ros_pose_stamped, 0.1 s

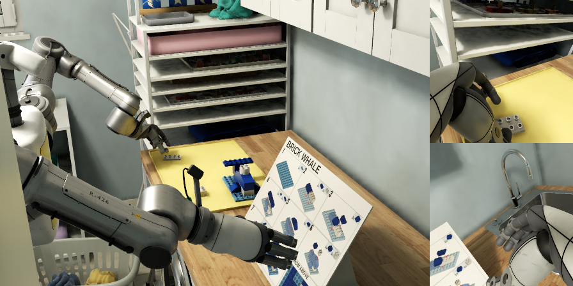R 536 -513 245, 67 47 -57, 57 -82 0, 49, tips 13 18 134, 25 83 135, 7 84 136, -11 84 131. L 510 509 47, 62 -17 -76, -26 -96 0, 25, tips 15 -22 122, 17 -80 124, 7 -47 81, -11 -43 72. Base. Camera 220 -1362 796, 22 90 -36, 97 -25 -4
right_pose: {position: {x: 0.5361, y: -0.5126, z: 0.2447}, orientation: {x: -0.845, y: -0.268, z: -0.441, w: 0.138}}
right_gripper: {position: 0.0495}
right_thumb: {thumb_x: 0.0132, thumb_y: 0.0179, thumb_z: 0.1342}
right_index: {index_x: 0.0246, index_y: 0.0832, index_z: 0.1353}
right_middle: {middle_x: 0.0066, middle_y: 0.0840, middle_z: 0.1358}
right_ring: {ring_x: -0.0112, ring_y: 0.0843, ring_z: 0.1314}
left_pose: {position: {x: 0.5099, y: 0.5088, z: 0.0472}, orientation: {x: 0.931, y: -0.125, z: 0.341, w: 0.046}}
left_gripper: {position: 0.0251}
left_thumb: {thumb_x: 0.0150, thumb_y: -0.0220, thumb_z: 0.1219}
left_index: {index_x: 0.0170, index_y: -0.0798, index_z: 0.1236}
left_middle: {middle_x: 0.0069, middle_y: -0.0468, middle_z: 0.0805}
left_ring: {ring_x: -0.0107, ring_y: -0.0435, ring_z: 0.0717}
base: {forward: 0.0000, left: 0.0000, turn_left: 0.000}

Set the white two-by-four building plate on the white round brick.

right_pose: {position: {x: 0.5367, y: -0.5125, z: 0.2444}, orientation: {x: -0.845, y: -0.267, z: -0.441, w: 0.138}}
right_gripper: {position: 0.0493}
right_thumb: {thumb_x: 0.0131, thumb_y: 0.0183, thumb_z: 0.1342}
right_index: {index_x: 0.0246, index_y: 0.0834, index_z: 0.1354}
right_middle: {middle_x: 0.0069, middle_y: 0.0841, middle_z: 0.1353}
right_ring: {ring_x: -0.0113, ring_y: 0.0848, ring_z: 0.1313}
left_pose: {position: {x: 0.5163, y: 0.5072, z: 0.0273}, orientation: {x: 0.931, y: -0.121, z: 0.340, w: 0.044}}
left_thumb: {thumb_x: 0.0147, thumb_y: -0.0213, thumb_z: 0.1225}
left_index: {index_x: 0.0162, index_y: -0.0798, index_z: 0.1233}
left_middle: {middle_x: 0.0069, middle_y: -0.0468, middle_z: 0.0807}
left_ring: {ring_x: -0.0106, ring_y: -0.0435, ring_z: 0.0718}
base: {forward: -0.0001, left: 0.0000, turn_left: 0.000}
